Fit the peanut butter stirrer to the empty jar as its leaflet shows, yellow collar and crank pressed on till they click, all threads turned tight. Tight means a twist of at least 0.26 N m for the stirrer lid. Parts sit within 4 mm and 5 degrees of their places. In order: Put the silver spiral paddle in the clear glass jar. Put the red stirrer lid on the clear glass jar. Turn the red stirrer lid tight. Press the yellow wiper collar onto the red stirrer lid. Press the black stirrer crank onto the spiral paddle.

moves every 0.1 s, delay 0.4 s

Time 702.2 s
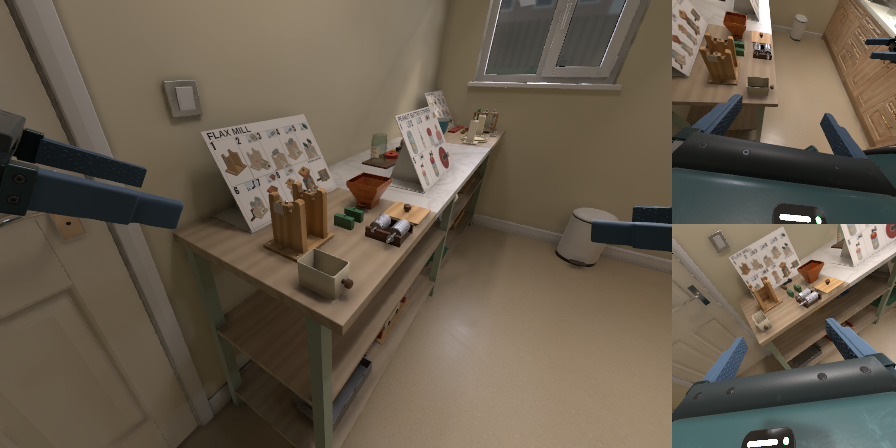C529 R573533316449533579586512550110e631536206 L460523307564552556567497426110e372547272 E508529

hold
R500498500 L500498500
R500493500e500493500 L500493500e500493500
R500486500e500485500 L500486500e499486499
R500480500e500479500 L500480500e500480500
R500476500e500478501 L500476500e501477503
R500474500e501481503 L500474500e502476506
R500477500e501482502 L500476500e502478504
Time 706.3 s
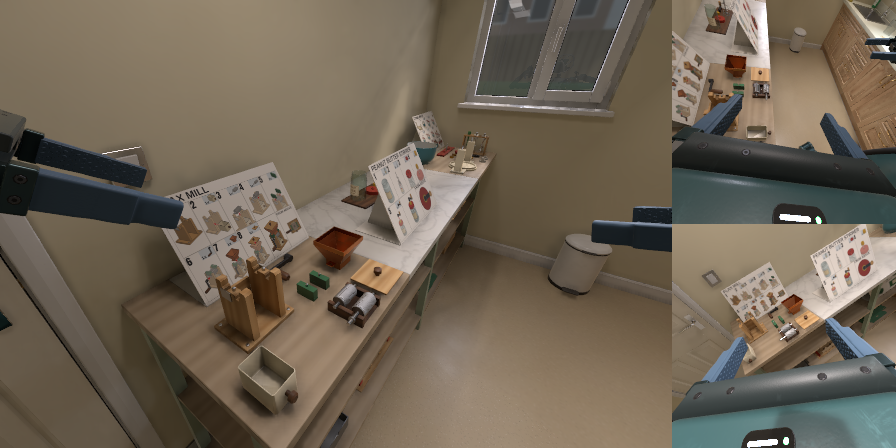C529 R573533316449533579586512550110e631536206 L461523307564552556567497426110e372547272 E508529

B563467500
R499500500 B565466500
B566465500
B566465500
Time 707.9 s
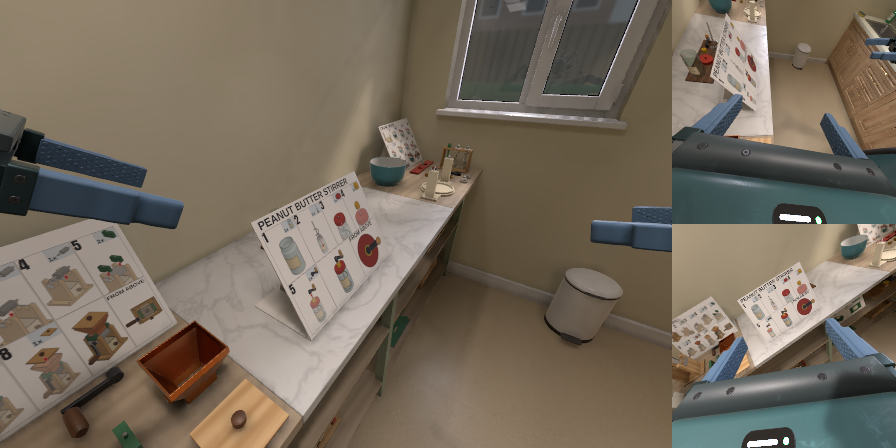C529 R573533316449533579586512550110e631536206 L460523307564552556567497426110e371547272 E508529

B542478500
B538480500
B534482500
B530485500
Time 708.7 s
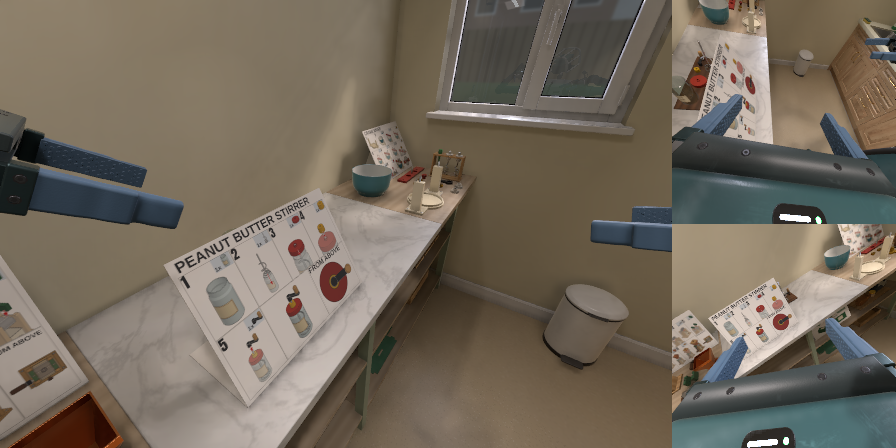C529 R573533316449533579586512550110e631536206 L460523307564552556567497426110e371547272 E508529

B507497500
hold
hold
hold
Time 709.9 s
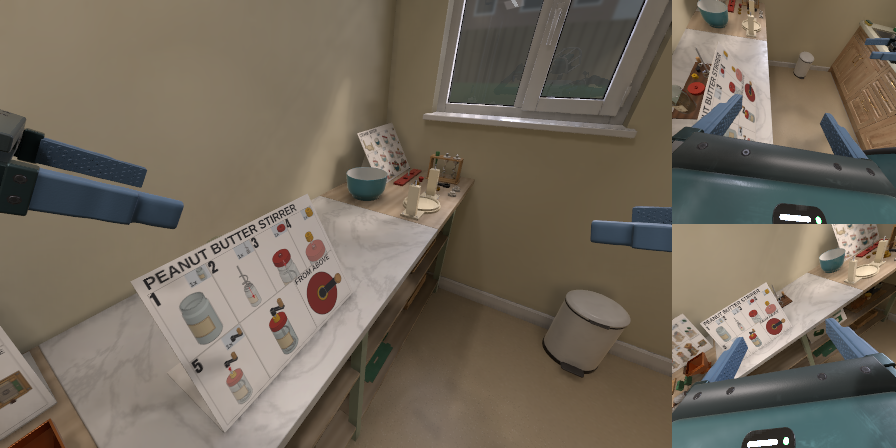C529 R573533316449533579586512550110e631536206 L461523307564552556567497426110e372547272 E508529

B502489515
B502487518
B503486521
B503484523
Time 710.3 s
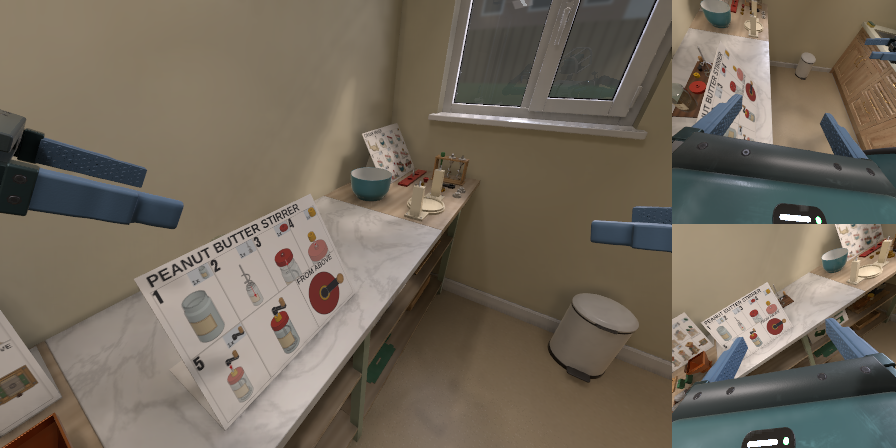C529 R573533316449533579586512550110e631536206 L461523307564552556567497426110e372547272 E508529

B504482526
B504480528
B504479531
B505477533
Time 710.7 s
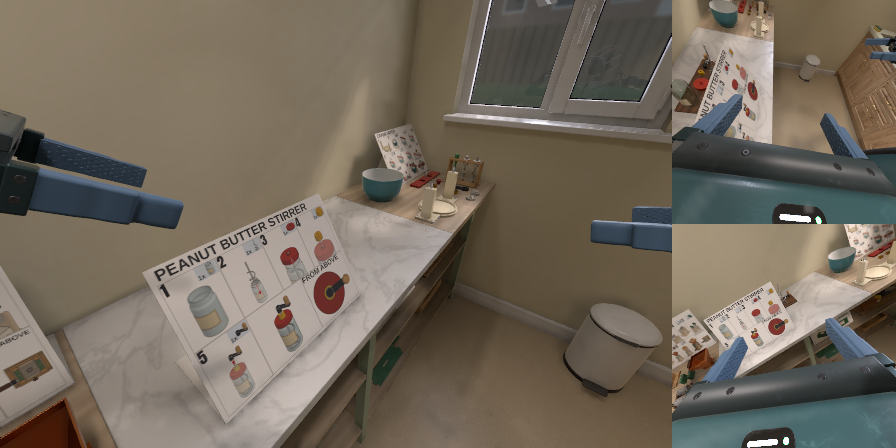C529 R573533316449533579586512550110e631536206 L461523307564552556567497426110e372547272 E508529

B506476535
B506474537
B506473539
B506471541
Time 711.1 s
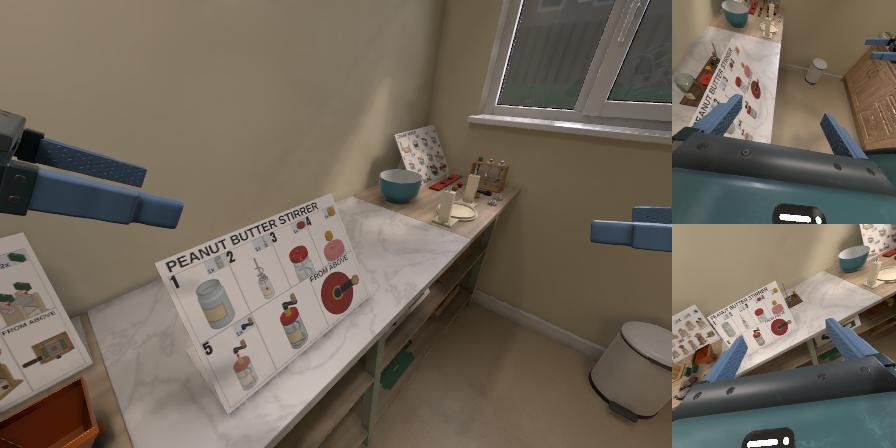C529 R573533316449533579586512550110e631536206 L461523307564552556567497426110e372547272 E508529

B506470543
B507469546
B507468547
B508466548
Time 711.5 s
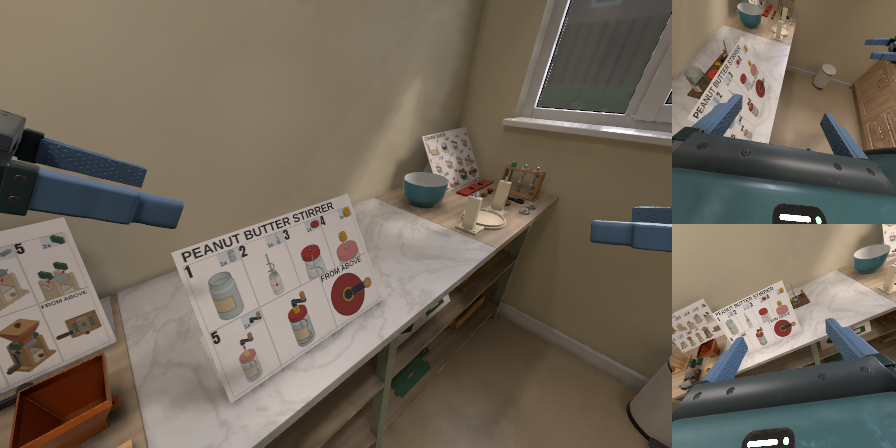C529 R573533316449533579586512550110e631536206 L461523307564552556567497426110e372547272 E508529

B508465550
B508465552
B508464553
B509463554
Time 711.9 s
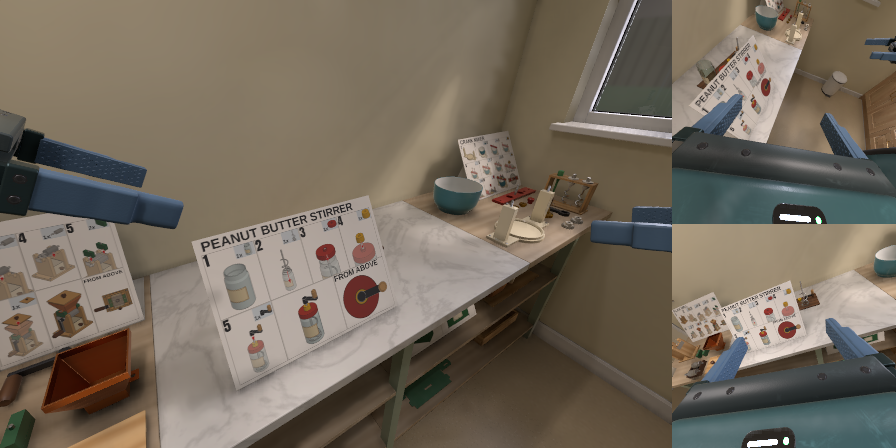C529 R573533316449533579586512550110e629536204 L461523307564552556567497426110e371547275 E508529

B509462555
B509461556
B509461556
B509461557
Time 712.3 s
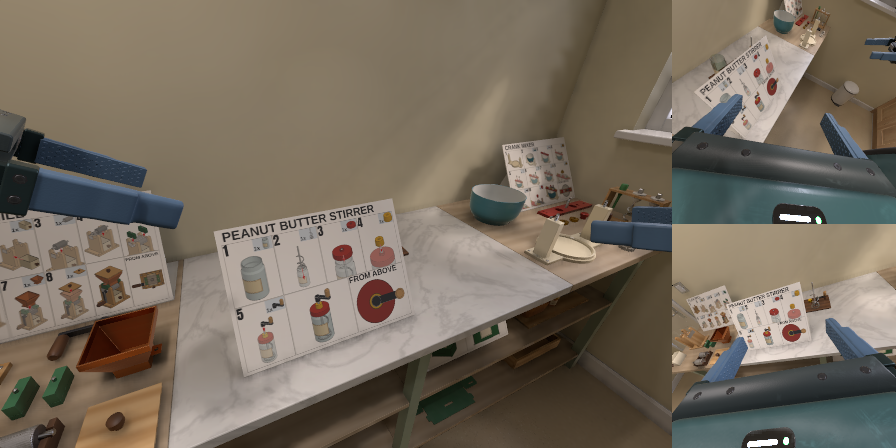C529 R573533316449533579586512550110e631536206 L461523307564552556567497426110e372547272 E508529

B509460558
B510459558
B510459558
B510460559
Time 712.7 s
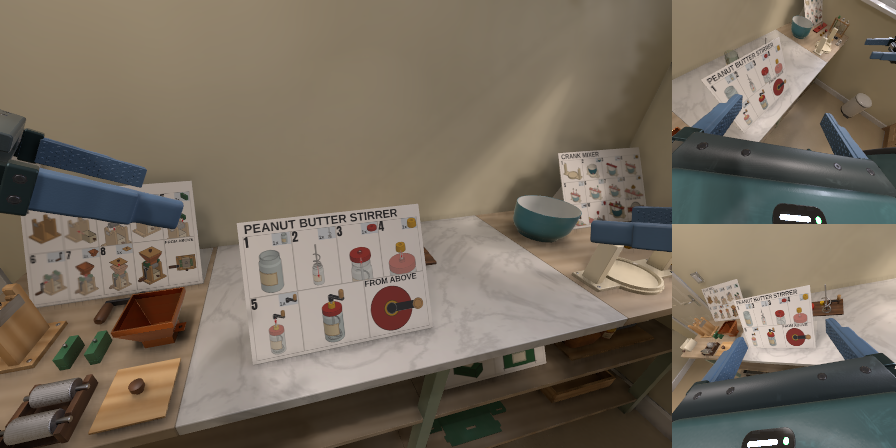C529 R573533316449533579586512550110e631536206 L461523307564552556567497426110e371547272 E508529

B509460559
B509460559
B509460558
B510460558
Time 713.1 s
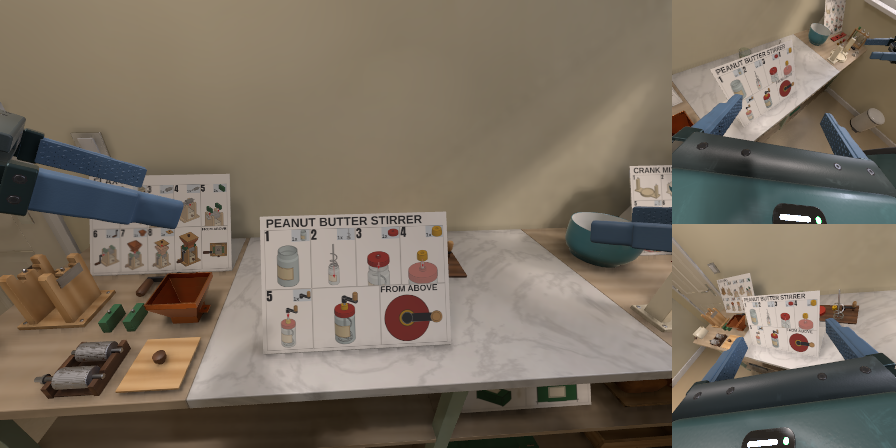C529 R573533316449533579586512550110e631536206 L460523307564552556567497426110e371547272 E508529

B510460557
B509460557
B509461556
B509462556
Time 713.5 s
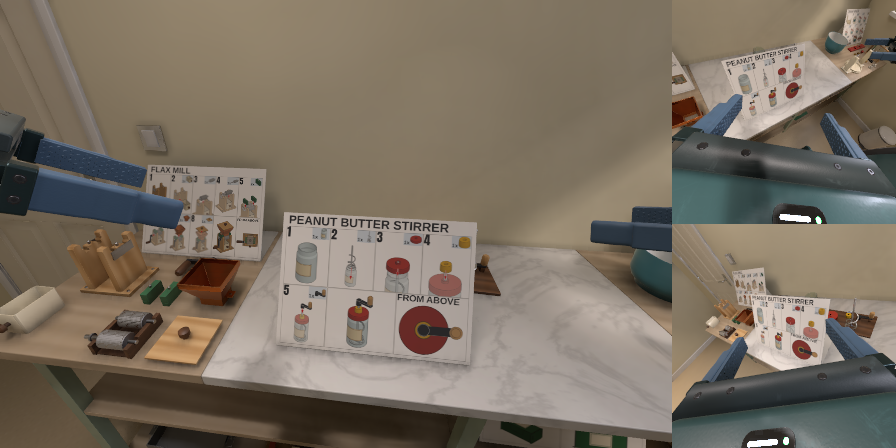C529 R573533316449533579586512550110e628536203 L461523307564552556567497426110e370547275 E508529

B509463554
B508463553
B508464552
B508465551
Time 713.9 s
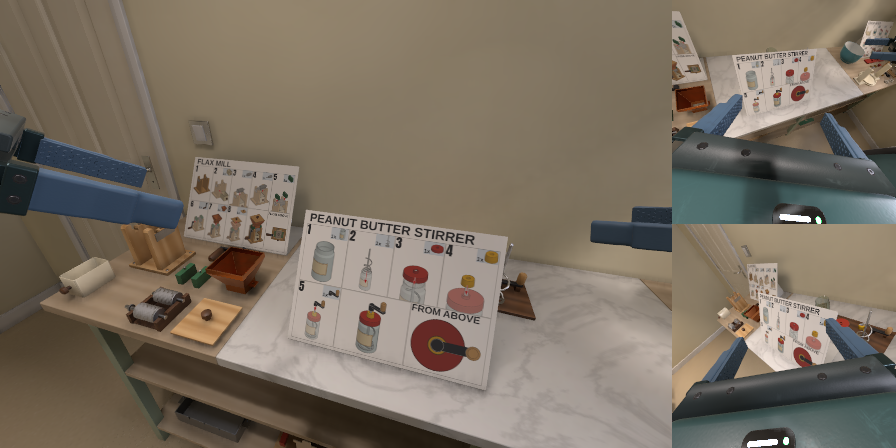C529 R573533316449533579586512550110e631536207 L460523307564552556567497426110e371547272 E508529

B508466549
B507467547
B507468546
B507470544
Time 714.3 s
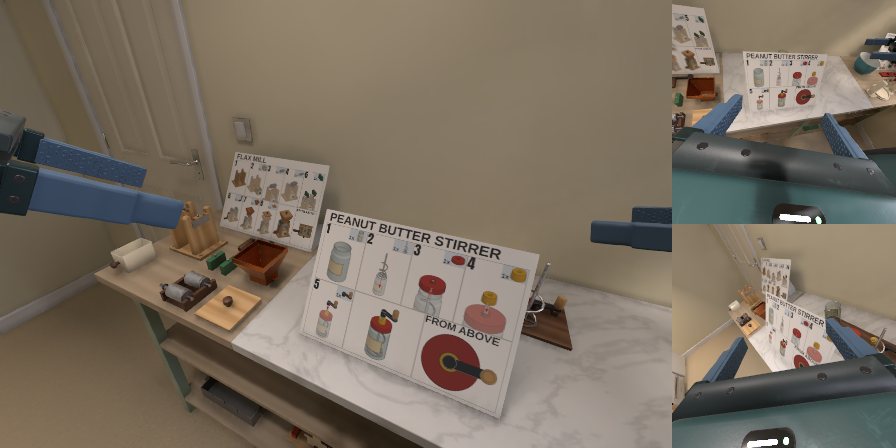C529 R573533316449533579586512550110e631536207 L460523307564552556567497426110e371547272 E508529

B507471542
B506472540
B505473539
B505475536
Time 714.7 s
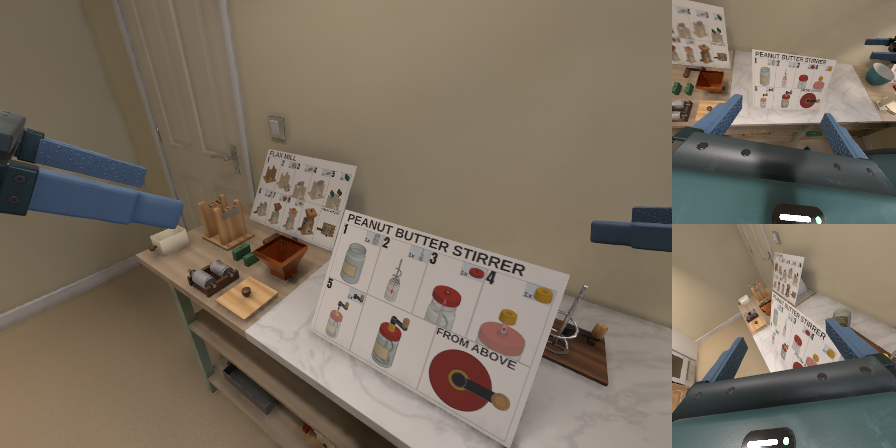C529 R573533316449533579586512550110e631536207 L460523307564552556567497426110e371547272 E508529

B505477534
B505478532
B504480529
B504481526
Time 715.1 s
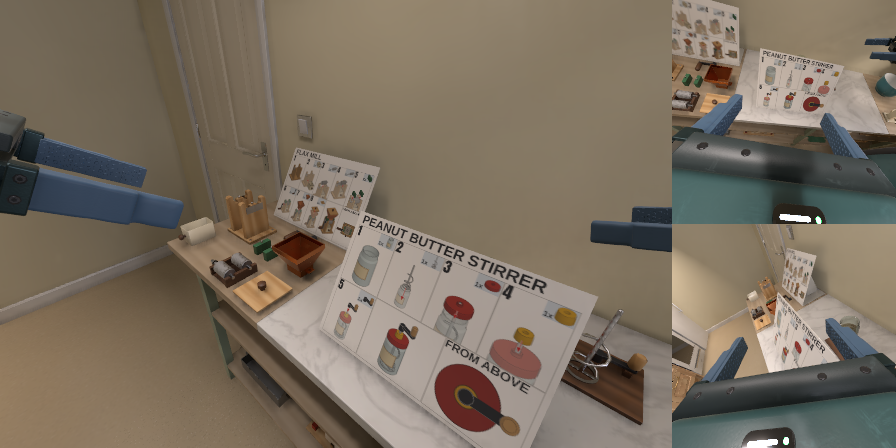C529 R573533316449533579586512550110e631536206 L461523307564552556567497426110e371547272 E508529

B504483524
B503485522
B502487519
B502489517
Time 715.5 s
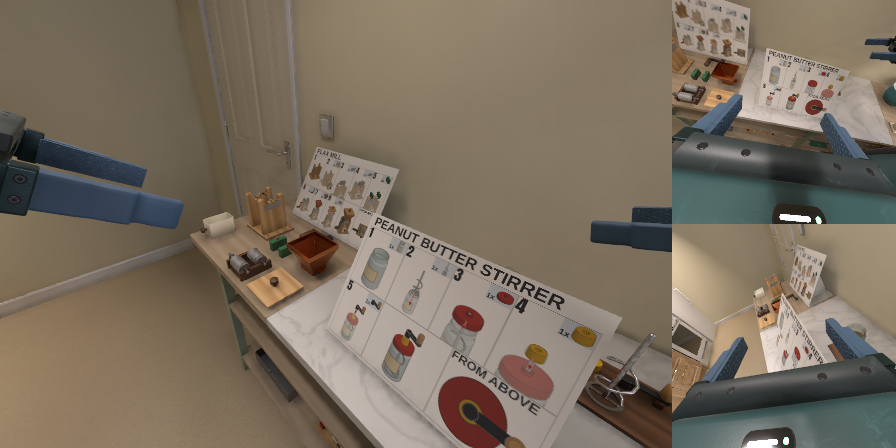C529 R573533316449533579586512550110e631536206 L461523307564552556567497426110e371547272 E508529

B502491514
B502492511
B501494508
B501496505
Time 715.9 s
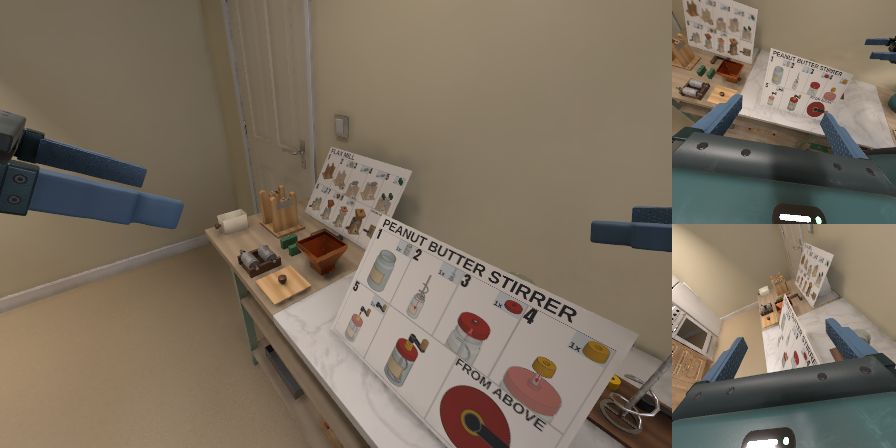C529 R573533316449533579586512550110e631536206 L461523307564552556567497426110e371547272 E508529

B500498503
hold
hold
hold
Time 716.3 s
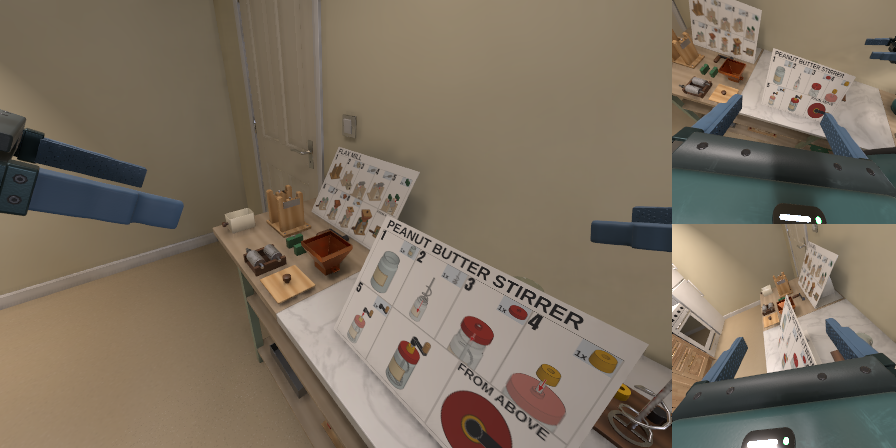C529 R573533316449533579586512550110e631536206 L460523307564552556567497426110e371547272 E508529

hold
E497500
E480503
E450506
E415511
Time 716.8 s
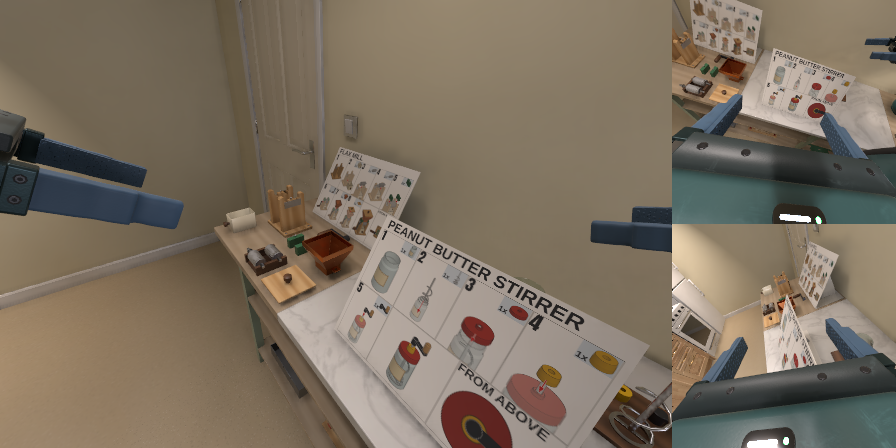C529 R573533316449533579586512550110e631536206 L461523307564552556567497426110e371547272 E508529

E388514
E375516
E380515
E401513
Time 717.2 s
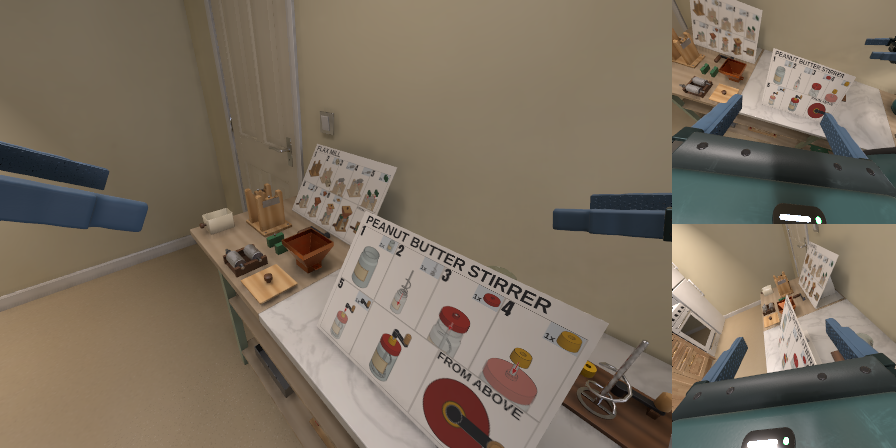C530 R557532327436533570576512564110e633536229 L448522299554552566579497438110e366546250 E498530

E436508
hold
hold
hold
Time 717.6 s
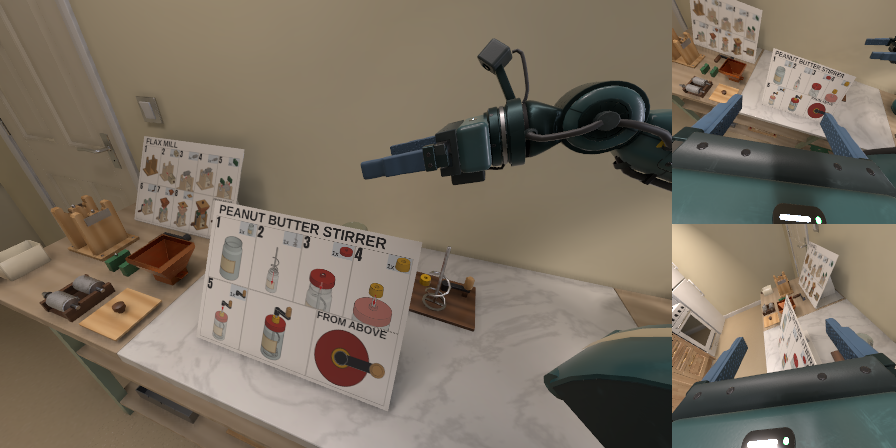C534 R501531344410533530535512593110e615534295 L419521266515552584599497485110e372545183 E469534

hold
hold
hold
R510507506501502497490
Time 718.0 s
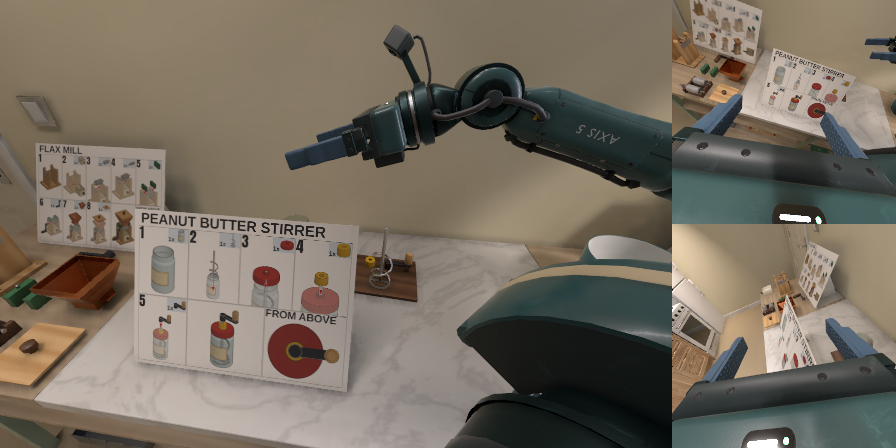C535 R488531343408533519524512596110e607534308 L416521257505552585600497496110e378545169 E463535

R521516513501505493500
R531524519501507490500
R536530522501508488500
R539534523500507489500
R539536523500506491500
R538536523500505493500
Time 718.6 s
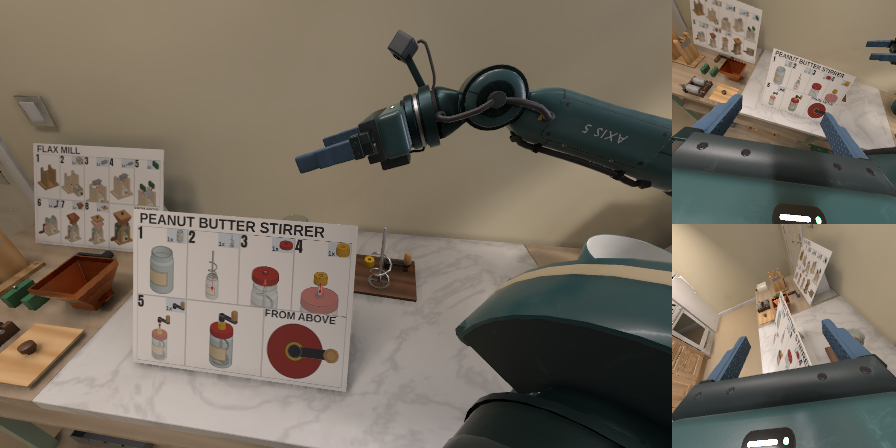C535 R494535347411539524530509595100e610531302 L416521257505552585600497496110e378545169 E463535

R537537523500504494500
R536538522499503495500
R535538521499502496500
R534537520500502497500
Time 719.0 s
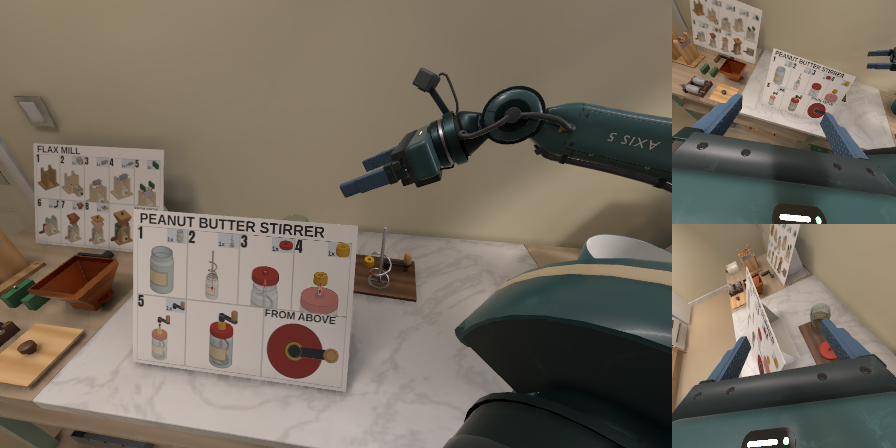C535 R510550357421551533540503592100e613528292 L416521257505552585600497496110e378545169 E463535

R532535519500502497500
R525529515
R517520511500501498500
R509510506
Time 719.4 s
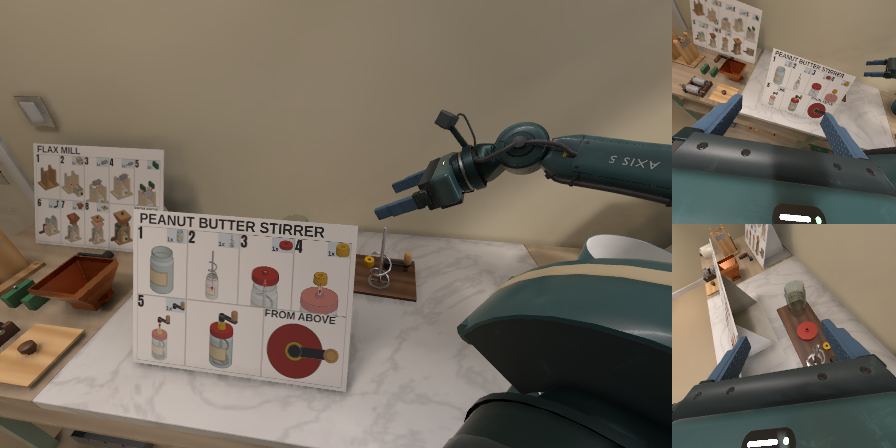C535 R528569368426557536544501590100e615530289 L416521257505552585600497496110e378545169 E463535

hold
R500500500
hold
hold
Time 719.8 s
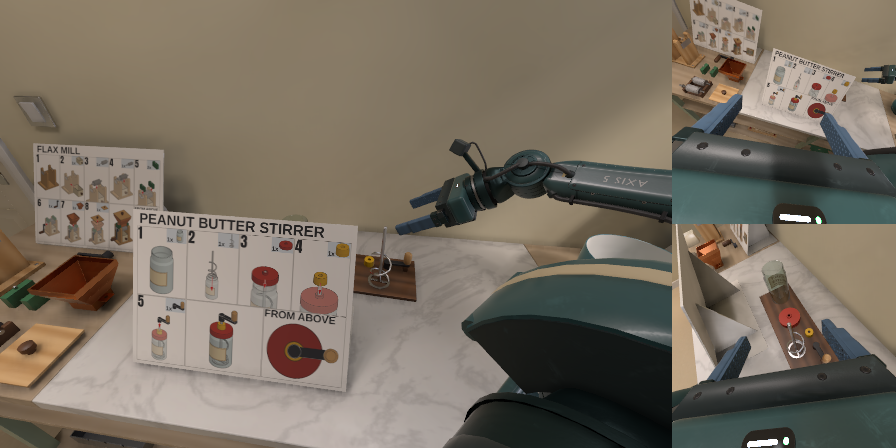C535 R536578373428559537545500589100e615532289 L416521257505552585600497496110e378545169 E463535

R493510503499500500460
R485520507499500500460
R482525509500500500460
R483525509500500500460
R485522508500500500460
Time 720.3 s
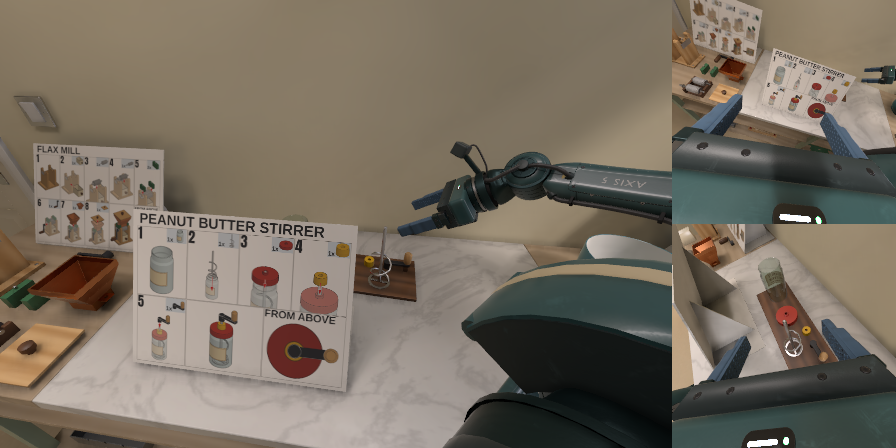C535 R536578373428559537545500589100e614532291 L416521257505552585600497496110e378545169 E463535

R486519506500500500460
R490514505500500500460
R493509503500500500460
R496504501500500500460
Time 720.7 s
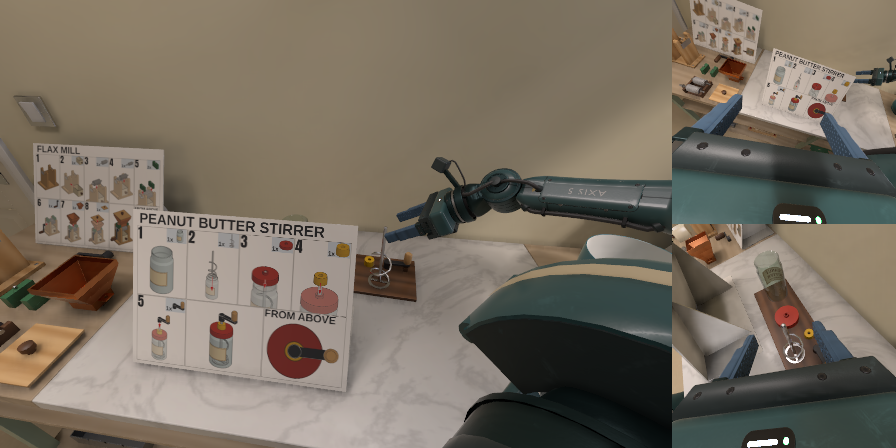C535 R527590377428559536545501589064e611535300 L416521257505552585600497496110e378545169 E463535

R499501501500500500464
hold
hold
hold
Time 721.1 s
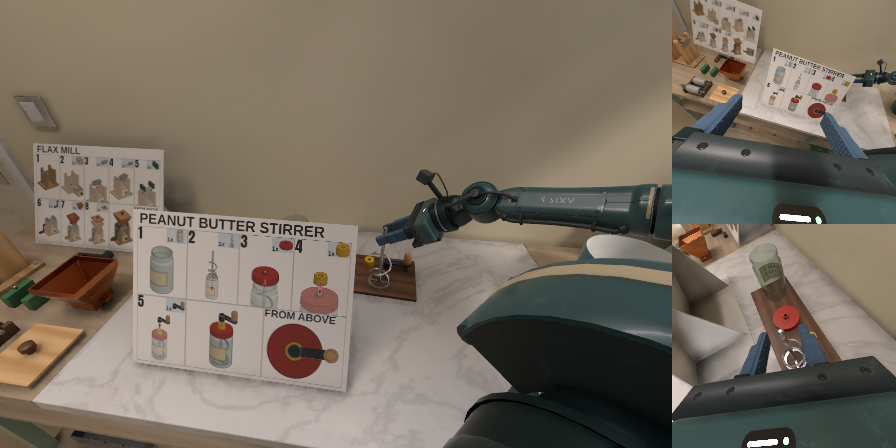C535 R524594378427559536545501589032e609536304 L416521257505552585600497496110e378545169 E463535

hold
R500488500
R498475500501500500500
R491464500501497499500e502500497
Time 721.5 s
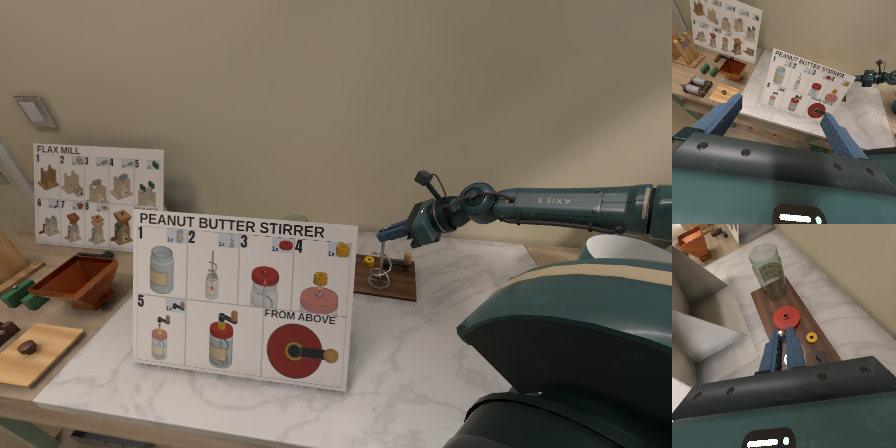C535 R524594379428559536545501589008e609536304 L416521257505552585600497496110e378545169 E463535

R482457500500494500500
R475454501500492500500
R471456501500491500500
R464461501501489501500
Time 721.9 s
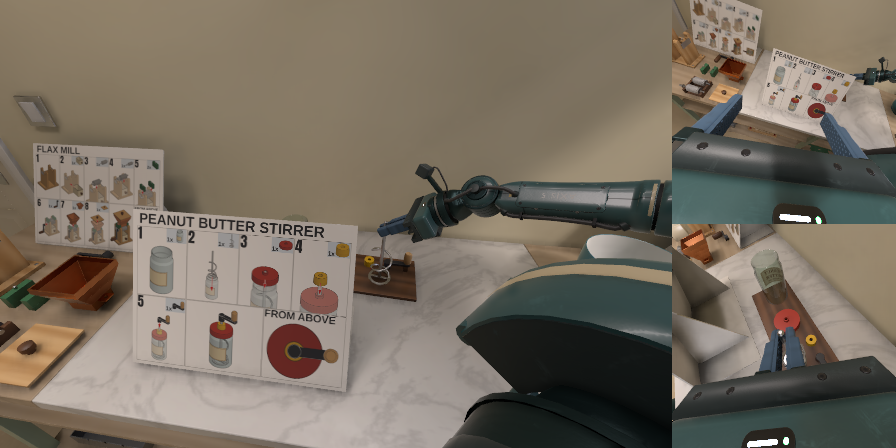C535 R523587379428559536544500590007e610535303 L416521257505552585600497496110e378545169 E463535

R458468502501487501500
R453477502500486500500
R450484501500485500500
R450490500500484501500
